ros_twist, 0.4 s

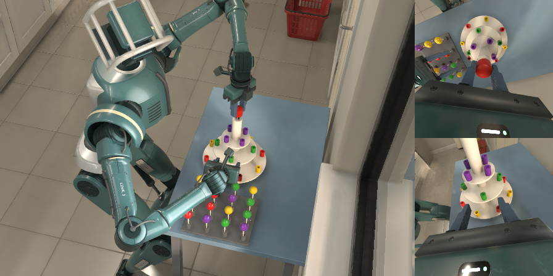R 383 -73 142, 5 86 -51, 100 -5 1, 61. L 386 62 268, 0 0 -100, 53 85 -1, 32. Base. Camera 579 -1319 1577, -15 68 -72, 97 23 2

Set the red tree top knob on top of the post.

right_twist: {linear: {x: 0.000, y: 0.000, z: 0.000}, angular: {x: 0.00, y: 0.00, z: 0.00}}
right_gripper: {position: 0.061}
left_twist: {linear: {x: 0.001, y: 0.000, z: -0.033}, angular: {x: 0.00, y: 0.00, z: 0.00}}
left_gripper: {position: 0.024}
cmd_vel: {linear: {x: 0.000, y: 0.000}, angular: {z: 0.000}}
